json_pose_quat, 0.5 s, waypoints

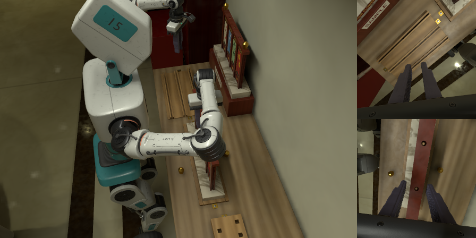R 372 -119 1048, 0 0 -100, 99 -12 0, 46. L 385 340 1111, 0 1 -100, -65 -76 0, 22. Base. Camera 105 -889 2029, 13 64 -76, 96 -26 -6
{"right": {"position": [0.372, -0.119, 1.048], "rotation": [0.001, -0.747, -0.665, 0.001], "gripper": 0.046}, "left": {"position": [0.385, 0.340, 1.111], "rotation": [0.002, -0.938, 0.347, 0.003], "gripper": 0.022}, "base": [0.000, 0.000, 0.000]}

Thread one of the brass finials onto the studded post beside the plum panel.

{"right": {"position": [0.388, -0.120, 1.080], "rotation": [0.001, -0.738, -0.675, 0.001]}, "left": {"position": [0.385, 0.340, 1.112]}}
